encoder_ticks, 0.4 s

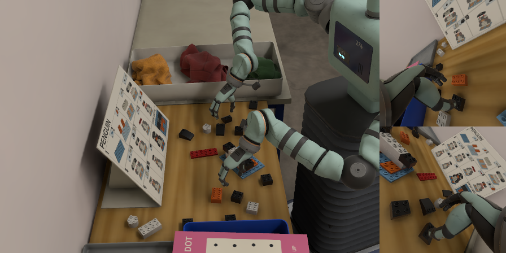R joints 63 71 -85 125 44 -67 103, 439 -216 56, 1 0 -100, 99 13 1, 52, tips 12 6 104, 20 71 106, 6 72 105. L joints 51 31 -46 97 55 -111 106, 547 119 84, 0 0 -100, -97 -26 0, 44, tips 12 -11 104, 20 -67 105, 5 -67 105. Torso joints 267. Base. Camera 906 974 1083, -21 -73 -65, -94 32 -7
2766,2854,1078,3469,2552,1286,3225,52,12,6,104,20,71,106,6,72,105,2626,2400,1525,3154,2675,787,3257,44,12,-11,104,20,-67,105,5,-67,105,267,0,0,2048

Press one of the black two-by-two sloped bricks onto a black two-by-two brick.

2731,2882,1074,3490,2517,1294,3240,53,12,6,104,20,72,106,6,73,105,2626,2399,1525,3152,2674,788,3256,44,12,-11,104,20,-68,105,5,-67,105,267,0,0,2048
